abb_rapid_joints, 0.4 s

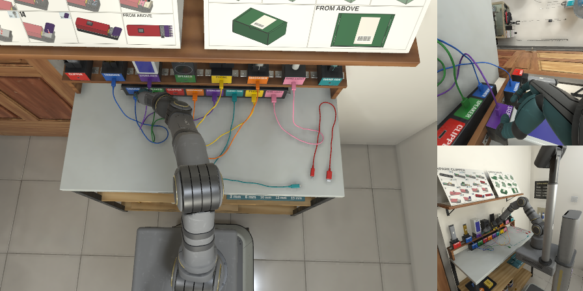R joints 7 33 19 106 -75 -24 -11, 589 170 165, 71 -1 -71, 8 99 7, 17, tips 14 19 90, 14 60 92, 6 37 62. Torso joints 578. Base. Camera 117 -52 1145, 29 1 -96, 2 -100 0
MoveAbsJ [6.7,33.0,18.8,105.5,-74.9,-23.7,-10.7], vmax, fine, tool0;
g_MoveTo 17.2;
Set_thumb [14.0,18.6,90.2];
Set_index [13.9,60.2,91.5];
Set_middle [5.6,36.5,62.1];
Set_torso [578.0];
Set_base [0.0,0.0,0.0];

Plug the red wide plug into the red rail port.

MoveAbsJ [-1.9,21.5,8.9,125.3,-17.6,-29.5,-48.7], vmax, fine, tool0;
g_MoveTo 17.4;
Set_thumb [14.5,18.2,90.0];
Set_index [14.0,59.9,91.7];
Set_middle [5.6,36.5,62.2];
Set_base [-0.1,0.0,0.0];
